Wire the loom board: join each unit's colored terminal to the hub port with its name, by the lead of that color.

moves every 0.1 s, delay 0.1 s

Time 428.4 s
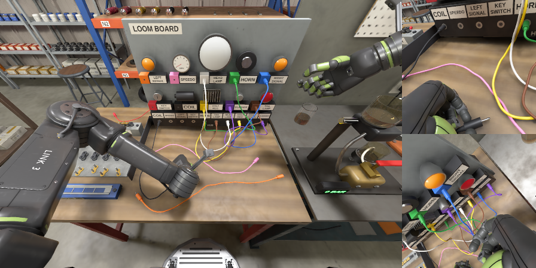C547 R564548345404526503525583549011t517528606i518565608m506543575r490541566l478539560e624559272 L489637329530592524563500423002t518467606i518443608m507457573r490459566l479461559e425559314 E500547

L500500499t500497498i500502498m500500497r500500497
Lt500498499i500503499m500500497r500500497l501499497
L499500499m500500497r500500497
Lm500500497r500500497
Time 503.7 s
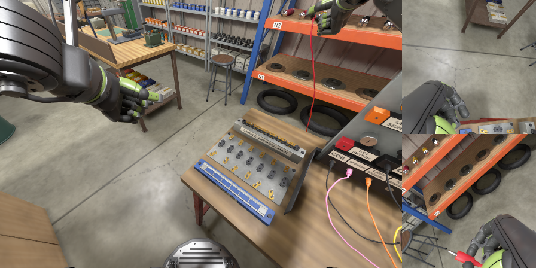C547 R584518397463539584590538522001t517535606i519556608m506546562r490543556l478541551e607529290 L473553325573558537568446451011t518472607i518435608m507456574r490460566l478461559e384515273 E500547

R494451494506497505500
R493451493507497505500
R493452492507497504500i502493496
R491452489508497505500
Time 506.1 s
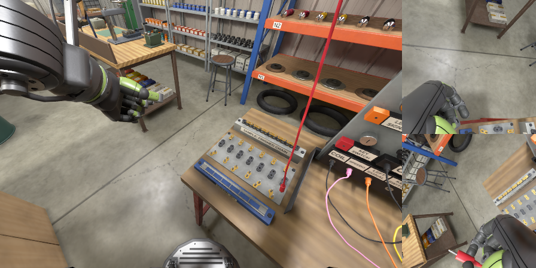C547 R535469322429518568552578534001t518535606i519556608m506546562r490543556l478541551e600499272 L473553325573558537568446451011t518472607i518435608m507456574r490460566l478461559e384515273 E500547

R494502489498499502500t502510495i502491494r500501499l500501499
R497501494499499501500t501507497i501493496
hold
hold
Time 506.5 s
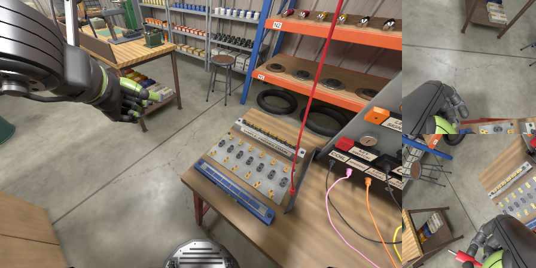C547 R533470320428518567550580533001t518535606i518556608m506546562r490544556l478542550e600499272 L473553325573558537568446451011t518472607i518435608m507456574r490460566l478461559e384515273 E500547

hold
hold
B500499499
B498495492
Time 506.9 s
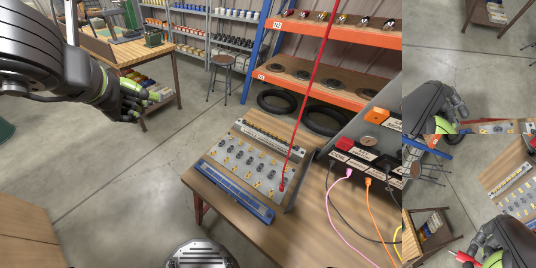C547 R533470320428518567550580533001t517535606i518556608m506546562r490544555l478542550e600499272 L474553325573558537568446451011t518472607i518435608m507456574r490460566l478461559e384515273 E500547

B496489481
R504499497500500500500 B493482468
B490474457
B487468447
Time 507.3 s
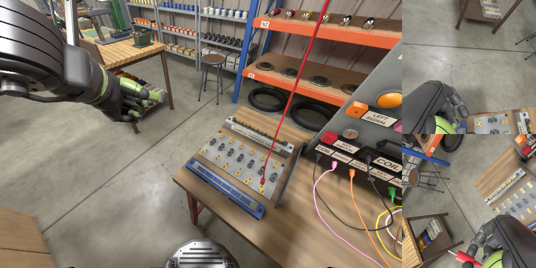C547 R534470319428519567551580532001t517535606i518556608m506546562r490544555l478542550e602499271 L474553325573558537568446451011t518472607i518435608m507456574r490460566l478461559e386515273 E500547

B485463438
B483460431
B482458427
B481456423
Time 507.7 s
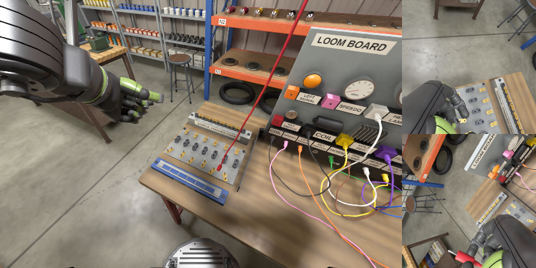C547 R533470319428519567551580533001t517535606i518556608m506546562r490544555l478542550e596499275 L473553325573558537568446451011t518472607i518435608m507456574r490460566l478461559e380515270 E500547

B480455421
B480456423
B481457426
B483460431
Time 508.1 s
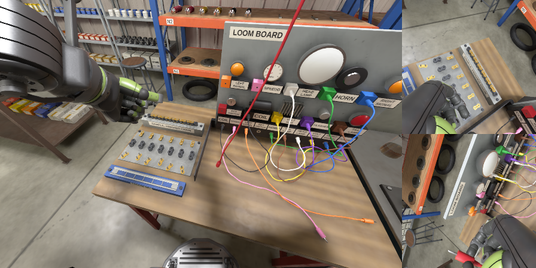C547 R533470319428518567550580533001t517535606i518556608m506546562r490544555l478542550e599499272 L473553325573558537568446451011t518472607i518435608m507456574r490460566l478461559e384515273 E500547

B485464438
B487469446
B490475456
B493481467
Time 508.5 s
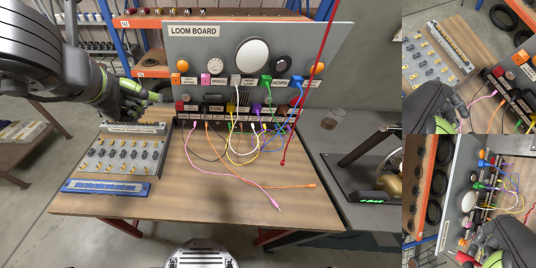C547 R533470320428518567550580533001t517535606i518556608m506546562r490544555l478542550e597499274 L473553325573558537568446451011t518472607i518435608m507456574r490460566l478461559e381516272 E500547

B495487479
B498494491
hold
hold
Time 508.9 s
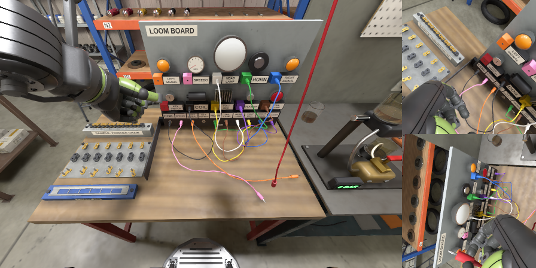C547 R533470320428518567550580533001t517535606i518556608m506546562r490544555l478542550e599498273 L473553325573558537568446451011t518472607i518435608m507456574r490460566l478461559e383516273 E500547

hold
hold
hold
hold
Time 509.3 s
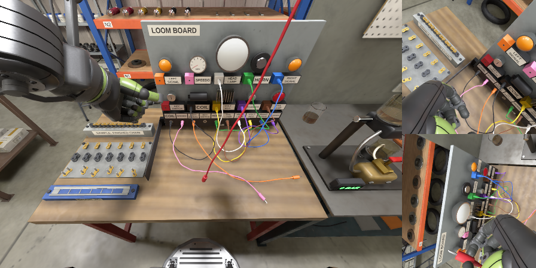C547 R533470320428519567551580532001t517535606i518556608m506546562r490544555l478542550e600499272 L473553325573558537568446451011t518472607i518435608m507456574r490460566l478461559e384515273 E500547

hold
hold
hold
hold
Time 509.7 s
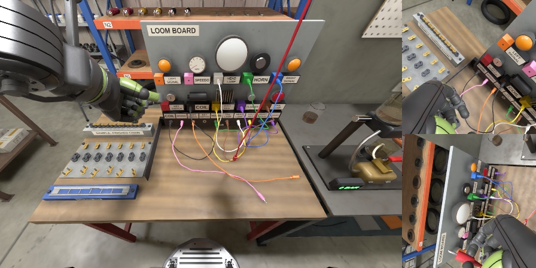C547 R533470320428518567551580533001t517535606i518556608m506546562r490544555l478542550e600499272 L473553325573558537568446451011t518472607i518435608m507456574r490460566l478461559e384515273 E500547

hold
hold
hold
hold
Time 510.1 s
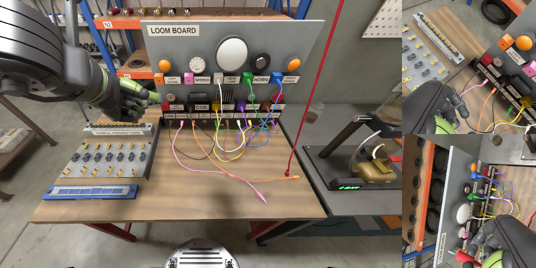C547 R533470320428519567551580533001t517535606i518556608m506546562r490544555l478542550e600499272 L473553325573558537568446451011t518472607i518435608m507456574r490460566l478461559e384515273 E500547

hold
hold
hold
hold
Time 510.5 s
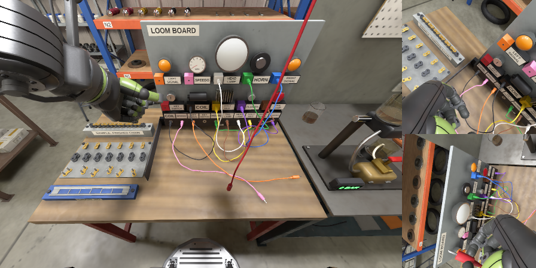C547 R533470320428519567551580533001t517535606i518556608m506546562r490544555l478542550e600499272 L473553325573558537568446451011t518472607i518435608m507456574r490460566l478461559e384515273 E500547

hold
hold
L497499505
L494498512500500501500
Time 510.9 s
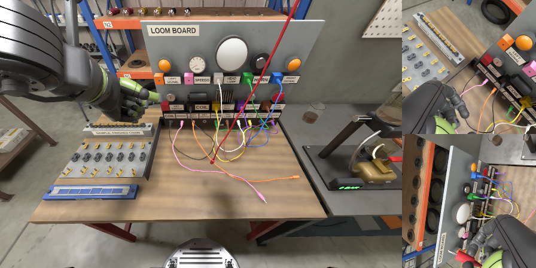C547 R533470320428518567551580533001t517535606i518556608m506546562r490544555l478542550e600499272 L473553326573558537568446450011t518472607i518435608m507456574r490460566l478461559e384516273 E500547

L489498515498500503500
L483497515496499507500
L476495516494498510500
L471494518492499513500
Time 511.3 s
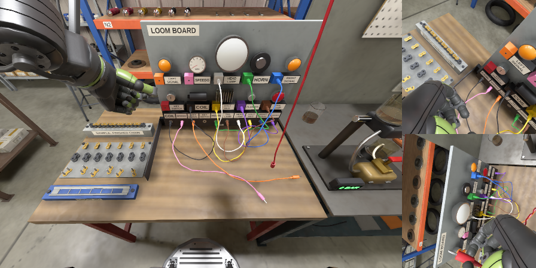C547 R533470320428519567551580533001t517535606i518556608m506546562r490544555l478542550e600499272 L466552333566566534574450454011t518472607i518435608m507456574r490460566l478461559e384517274 E500547

L470495521492499514500
L472496523492498513500e509492506
L476496521493498511500
L480496517495499509500
